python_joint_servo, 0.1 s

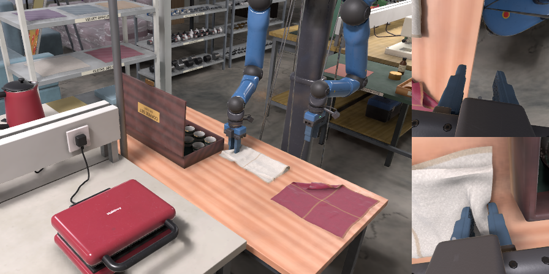R joints -16 -7 96 2 -88 26, 380 -120 13, 1 4 -100, -17 -98 -4, 23. L joints -12 -31 134 0 -103 -88, 240 182 123, 0 0 -100, -98 18 0, 40. Torso joints 798. Base. Camera 1754 647 927, -73 -49 -48, -58 82 3
right.servo_j([-0.285, -0.118, 1.675, 0.035, -1.535, 0.454])
right.gripper.move(0.023)
left.servo_j([-0.207, -0.540, 2.333, -0.001, -1.792, -1.543])
left.gripper.move(0.040)
torso.move(0.798)
base.move(0.000, 0.000, 0.000)

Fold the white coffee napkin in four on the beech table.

right.servo_j([-0.290, -0.113, 1.666, 0.044, -1.530, 0.459])
right.gripper.move(0.013)
left.servo_j([-0.212, -0.539, 2.334, -0.002, -1.793, -1.539])
base.move(0.000, 0.000, 0.001)
